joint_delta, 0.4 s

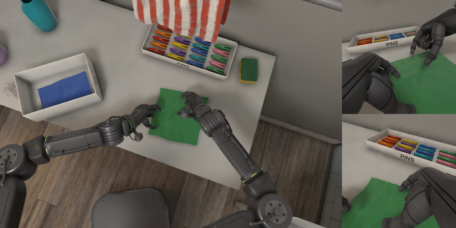R joints 44 79 -53 108 73 -41 62, 525 -332 48, 10 55 -83, 94 -33 -11, 37, tips 13 6 105, 13 73 105, 5 37 63, -8 34 55, -18 33 50. L joints 73 3 -90 86 41 -42 88, 486 -236 43, -15 -57 -81, -93 37 -9, 37, tips 12 -5 105, 13 -72 105, 5 -37 63, -8 -34 55, -18 -32 50. Torso joints 679. Camera 269 -253 970, 24 -4 -97, -13 -99 1

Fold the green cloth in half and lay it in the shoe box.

R423665454565511697489501i500500500r500500500l500500500 L540441484384622500431499t500500500i500500500m500500500r500500499l501500499 T499
